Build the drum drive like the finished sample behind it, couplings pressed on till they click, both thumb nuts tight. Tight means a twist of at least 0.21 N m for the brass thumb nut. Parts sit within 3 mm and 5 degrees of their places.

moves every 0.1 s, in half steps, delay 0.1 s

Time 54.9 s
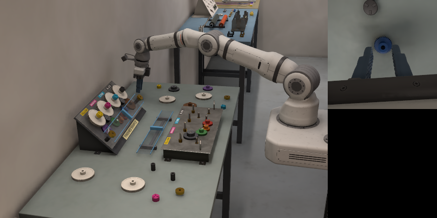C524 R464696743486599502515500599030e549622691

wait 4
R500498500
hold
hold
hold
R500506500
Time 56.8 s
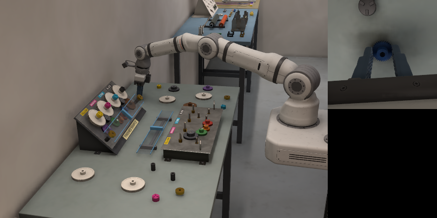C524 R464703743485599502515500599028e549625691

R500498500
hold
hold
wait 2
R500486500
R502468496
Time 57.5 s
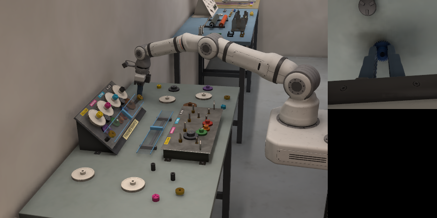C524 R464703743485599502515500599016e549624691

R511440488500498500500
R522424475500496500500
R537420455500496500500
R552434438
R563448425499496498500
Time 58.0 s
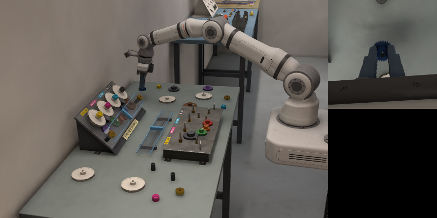C524 R473684732484599502512500599016e555600685

R567462420499496498500
R567474418499496498500
R569482416499496498500
R570488415499494498500
R570492415499494498500
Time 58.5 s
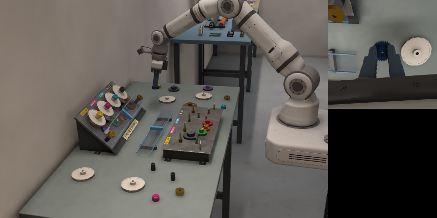C524 R489678713485599502508500600016e569575671

R569494414499496498500
R570496415500496500500
R570498415500494500500
R570500415
R568500415499496498500
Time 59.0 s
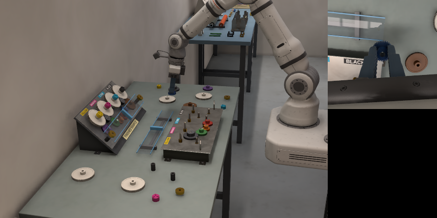C524 R508677690484599501504499600016e583561659

R568500415499496498500
R570500415499494498500
R570502415
R569504416499496498500
R567508418499496498500
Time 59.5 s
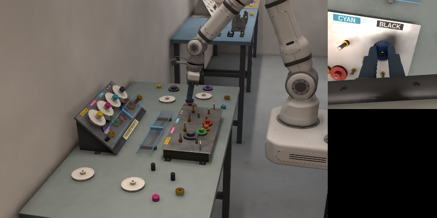C524 R526678668485599501500499600016e597553647

R565514421500496500500
R559522430498496501500
R539526454
R519526478499498498500
R504516492
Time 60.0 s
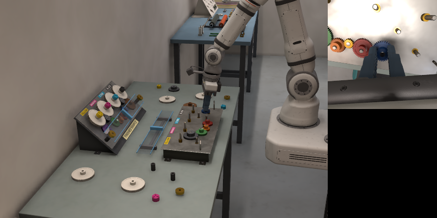C524 R539683653485599500497500600016e603550642

hold
hold
hold
hold
R500502500
R501506502
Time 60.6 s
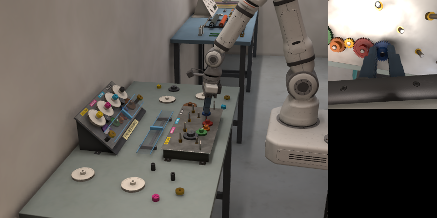C524 R539684653485599500497500600016e602551642

R501508502
R500510500
R502512499
R502512499
R500512500
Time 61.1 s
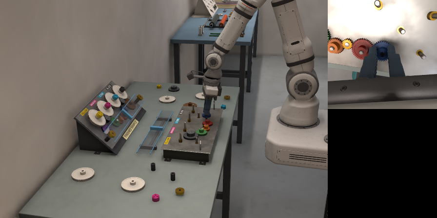C524 R539687653485599500497500600016e599551643

R500510500
R500510500
R500512500
R500512500
R500512500
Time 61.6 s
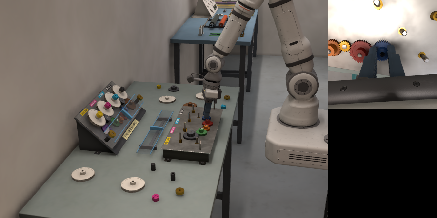C524 R539690653485599500497500600016e596553643

R500508500
hold
hold
R500498500500500500510
R500500500500500500509
hold
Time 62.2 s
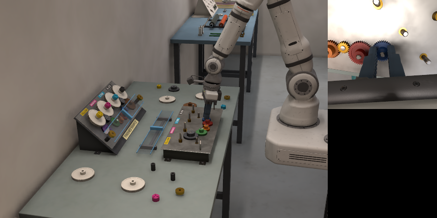C524 R539691653485599500497500600022e595553643

hold
hold
R500490500
R500476500500500500519
R495462521
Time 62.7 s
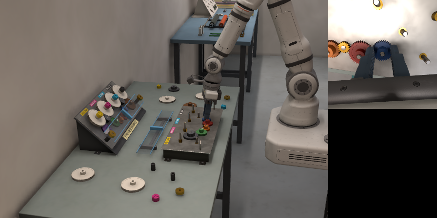C524 R539689653485599500497500600029e597552643

R487456552500502500500
R479462582499504498500
R473474599501506497500
R472486604501506497500
R473490606501506497500
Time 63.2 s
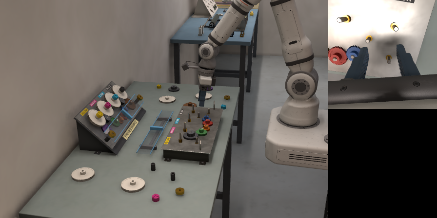C524 R533681673487599500501500600044e599552650

R473494609501506494500
R471496607501506494500
R471498607502506496500
R474498607501508497500
R474498607501508497500
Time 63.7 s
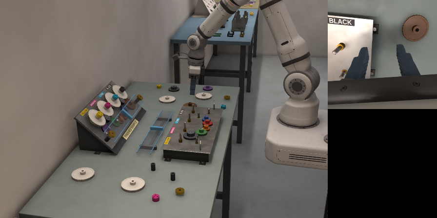C524 R526679702491600500507500600044e590559663

R471500607501506497500
R471502607502506496500
R471502607502508496500
R471502607501508497500
R473504606499508496500
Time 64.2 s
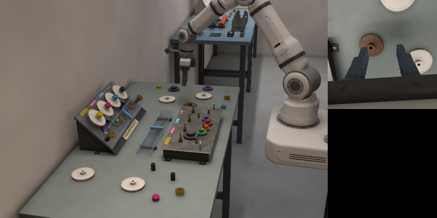C524 R518680730494600501513500599044e581570679

R473508606499506496500
R471512607501506497500
R473516606501506497500
R474522603501506497500
R473536596501506497500
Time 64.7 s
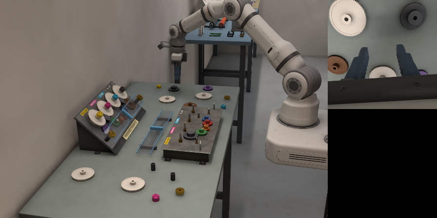C524 R511684758498600500519501598044e572590696

R477550584502506499500
R485550559502506499500
R492540530502504499500
R498524511502502499500
R499510503
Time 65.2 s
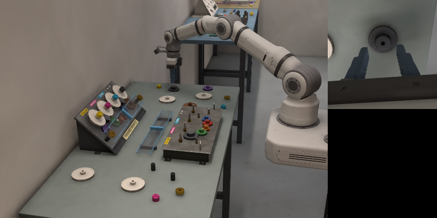C524 R507695772500600500523500597044e568609706

hold
hold
hold
R499506498
R501514497
R502528499
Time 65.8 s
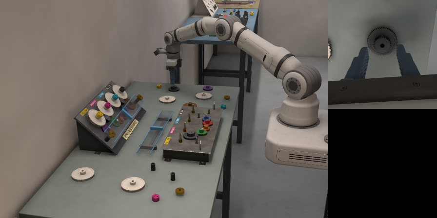C524 R507697771500600500523500597044e567610706

R500534500
R500530500
R500520500
R500510500
hold
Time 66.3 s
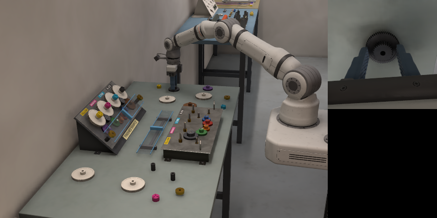C524 R507703772500600500523500597044e567613707

hold
R502498499500500500460
R502498499500500500460
R500500500500500500460
R500500500500500500466
hold
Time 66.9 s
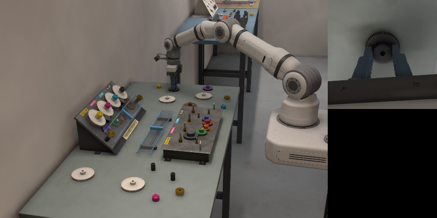C524 R507703771500600500523500597028e567613707

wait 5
R501502502
hold
hold
hold
R502486499
R502466496
R504436481
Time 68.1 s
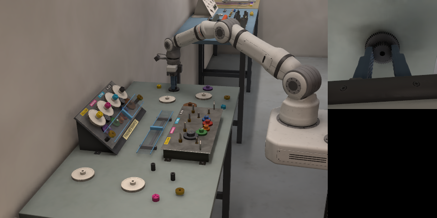C524 R507701771500600500523500597028e567611706

R509420460
R515418434
R521432413
R522450398499498498500
R523466392
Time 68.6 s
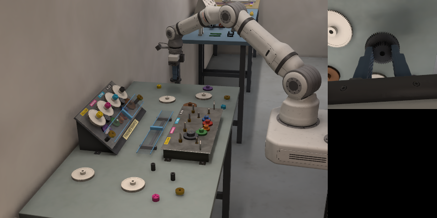C524 R511683756500600501523499597028e573586693

R524476389
R525482388
R524488387498498501500
R524494387
R527498387
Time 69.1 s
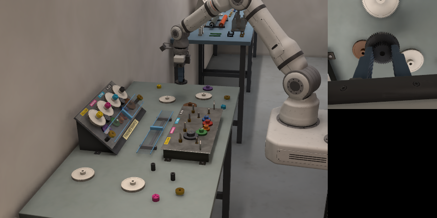C524 R517678726499600501521500598028e581568675

R527498387499498498500
R524498387
R524498387
R525500388
R525500388
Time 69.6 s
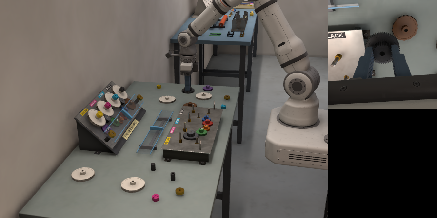C524 R524678696500600501520499598028e588558659

R524500387
R522500388
R522510395498498501500
R520522406
R513530438499498498500
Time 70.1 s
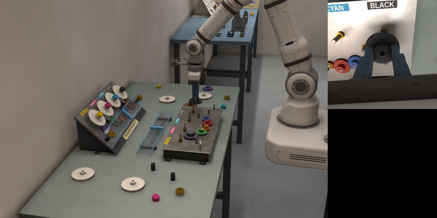C524 R531679667499600500520500598028e594554647

R505530472
R501520494
R500508500
hold
hold
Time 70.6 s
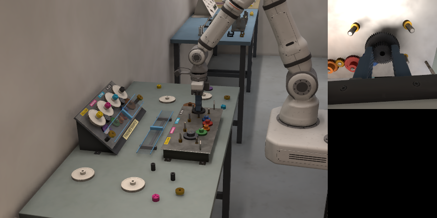C524 R532684661500600500519500598028e591555646

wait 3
R500502500
R499506498
R499510498
R500510500
R498512501
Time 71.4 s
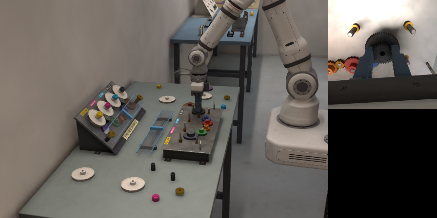C524 R532686661501600500519500598028e590555647

R498512501
R498512501
R498512501
R498512501
R498510501
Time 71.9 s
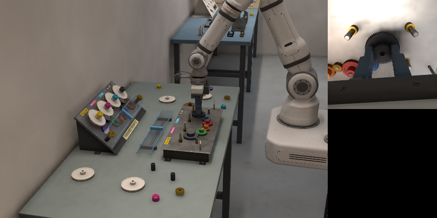C524 R532689661501600500519500598028e587557647

R498510501
R498510501
R498508501
R500500500
hold
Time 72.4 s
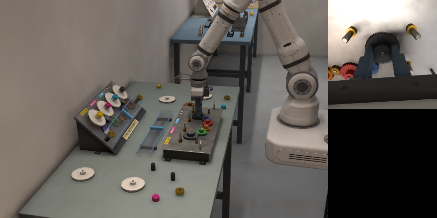C524 R532691661500600500519500598028e586557648

hold
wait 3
R498500501500500500511
hold
hold
hold
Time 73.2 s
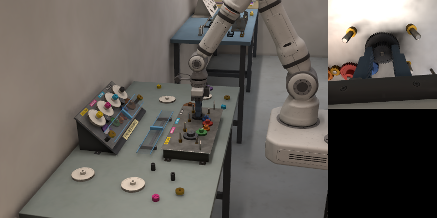C524 R532691661500600500519500598038e586557648

hold
R502490499
R500478500500500500491
R497460514
R496446537
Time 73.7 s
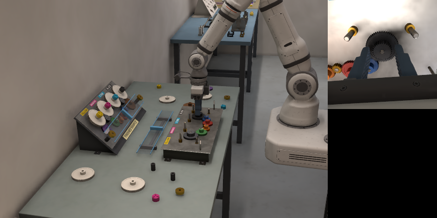C524 R532685663500600500519500598030e589556647

R491450564500502500500
R488470588
R485490602500502500500
R484500608
R485506605500502500500
